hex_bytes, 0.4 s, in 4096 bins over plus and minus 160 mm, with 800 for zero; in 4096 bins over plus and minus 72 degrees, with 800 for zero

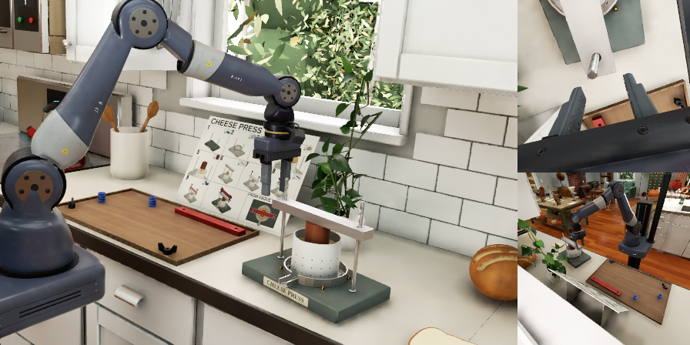R 60 346 1249, 1 100 -1, -71 0 -70, 49. Base. Camera 539, 2 24 97, 100 -7 0

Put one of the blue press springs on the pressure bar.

3647D691A8077FE7DE8E8800800800
